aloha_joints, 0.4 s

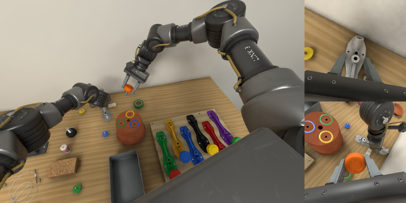R joints 102 29 -120 81 -36 35 -156, 609 -138 160, -5 57 -82, 75 56 35, 47. L joints 73 -3 -97 48 -45 -39 -48, 734 21 8, 64 4 -77, 6 -100 0, 46. Torso joints 747. Base. Camera 120 -34 625, 59 -29 -76, -44 -90 0
[1.273, -0.058, -1.699, 0.831, -0.790, -0.678, -0.834, 0.42, 1.781, 0.498, -2.100, 1.416, -0.629, 0.611, -2.727, 0.43, 0.747, 0.000, 0.000, 0.000]

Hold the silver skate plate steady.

[1.274, -0.060, -1.698, 0.829, -0.792, -0.678, -0.834, 0.08, 1.780, 0.498, -2.100, 1.415, -0.629, 0.613, -2.726, 0.32, 0.747, 0.000, 0.000, 0.000]
